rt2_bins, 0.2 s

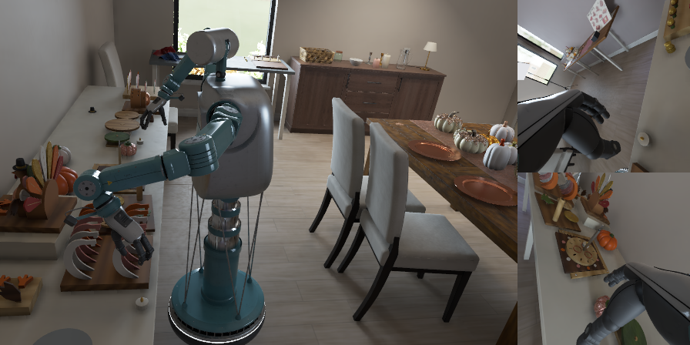R 319 -451 172, 0 0 -100, 82 57 0, 96, tips 15 -12 123, 21 106 124, 4 106 125. L 328 601 191, -11 -17 -98, 85 -52 0, 44, tips 15 -17 125, 24 -76 126, 7 -76 125. Base. Camera 227 1535 907, -20 -88 -43, -98 17 11

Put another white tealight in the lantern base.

0 128 128 128 128 128 128 0 128 128 128 128 128 128 128 128 128 123 133 95 126 127 131 137 128 128 128 128 128 128 128 128 128 128 128 128
